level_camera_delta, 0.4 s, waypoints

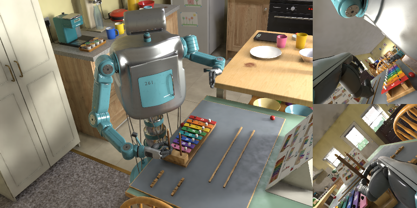R -20 1008 1164, 88 -1 48, 48 1 -88, 0, tips 18 35 106, 20 55 108, 7 45 63. L 232 917 1552, -24 64 -73, 20 76 61, 19, tips 16 -23 106, 17 -71 108, 7 -44 74. Base. Camera 1098, -5 54 84, 100 9 0

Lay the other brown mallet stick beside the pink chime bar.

R479499495497500501503t500498500i500503500m500500500 L553521462507500498504t500503500i500497500m500500500 B500500500
